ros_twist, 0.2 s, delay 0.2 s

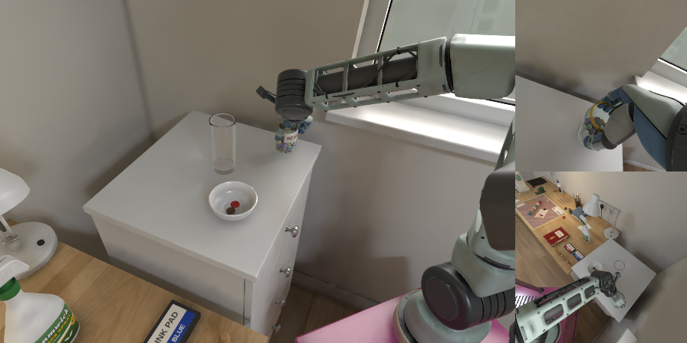R 748 142 959, 25 17 -95, 56 -83 -1, 51, tips 12 7 105, 18 70 106, 3 73 105, -10 69 102, -23 67 92. Camera 86 501 1465, 69 -30 -66, -37 -93 4

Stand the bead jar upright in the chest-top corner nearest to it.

twist: {linear: {x: 0.000, y: -0.002, z: -0.035}, angular: {x: 0.01, y: 0.00, z: -0.05}}
gripper: {position: 0.037}
thumb: {thumb_x: 0.000, thumb_y: 0.000, thumb_z: 0.000}
index: {index_x: 0.000, index_y: 0.000, index_z: 0.000}
middle: {middle_x: 0.000, middle_y: 0.000, middle_z: 0.000}
ring: {ring_x: 0.000, ring_y: 0.000, ring_z: 0.000}
little: {little_x: 0.000, little_y: 0.000, little_z: 0.000}
